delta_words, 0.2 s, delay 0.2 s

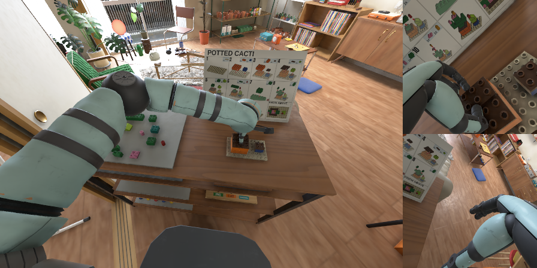R 410 123 254, -4 100 -7, 53 8 85, 81, tips 13 -10 103, 18 89 104, 3 90 105. L 149 451 344, 7 99 -15, -14 -14 -98, 16, tips 14 -19 91, 15 -59 92, 6 -37 53. Base. Head 7 43. Camera 500, -1 78 63, 100 2 0

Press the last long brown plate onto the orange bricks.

R right 0t500500500 L up 2 tipaway 0 open 2t500502500i500498500m500500500 B500500500 E500500
